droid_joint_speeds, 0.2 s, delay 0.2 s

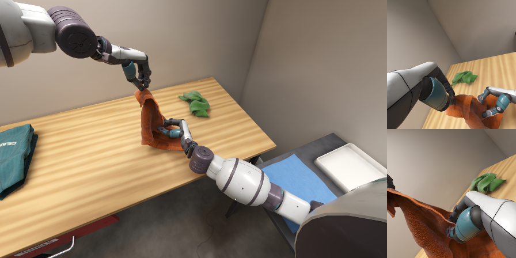R joints 22 32 -36 114 143 31 -29, 674 -63 946, 62 78 -12, 78 -62 0, 6, tips 22 44 153, 30 69 155, 6 72 154. L joints 132 34 -120 106 91 -30 23, 703 -27 1157, 6 -8 -99, -62 78 -10, 0, tips 20 -50 153, 25 -70 154, 5 -54 151. Torso joints 526. Base. Head -20 49. Camera 154 -27 1498, 62 -23 -75, -34 -94 0

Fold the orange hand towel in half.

[-0.01, -0.03, 0.02, -0.02, -0.05, -0.03, 0.02, 1.00, 0.000, 0.012, -0.001, 0.000, -0.007, -0.001, 0.000, -0.017, 0.000, 0.00, 0.00, 0.00, 0.00, 0.00, 0.00, 0.00, 1.00, 0.000, 0.000, 0.000, 0.000, 0.000, 0.000, 0.000, 0.000, 0.000, 0.000, 0.000, 0.000, 0.00, 0.00, 0.00]
